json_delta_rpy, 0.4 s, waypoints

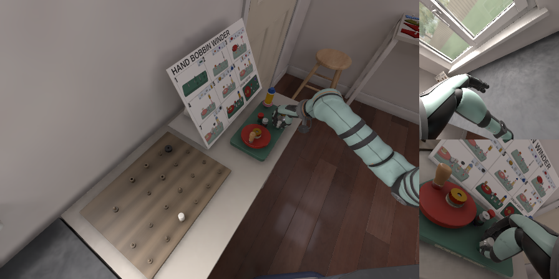R 94 -621 42, 1 -5 -100, 56 -82 5, 7, tips 11 29 103, 20 48 105, 5 50 104. L 537 162 318, 0 0 -100, -100 0 0, 81, tips 13 10 103, 18 -89 104, 3 -90 105. Base. Camera 402 -136 612, -7 -60 -79, -100 8 3

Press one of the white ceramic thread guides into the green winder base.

{"right": {"position": {"x": -1.1, "y": -0.8, "z": -1.7}, "rotation": {"roll": 0.5, "pitch": 0.3, "yaw": 0.0}, "grip": 0.00, "thumb": {"thumb_x": 2.5, "thumb_y": 17.9, "thumb_z": -7.5}, "index": {"index_x": -1.8, "index_y": -9.2, "index_z": -3.7}, "middle": {"middle_x": 0.2, "middle_y": -9.0, "middle_z": -3.5}}, "left": {"position": {"x": 0.8, "y": -2.1, "z": 0.1}, "rotation": {"roll": 0.1, "pitch": 0.0, "yaw": 0.0}}}
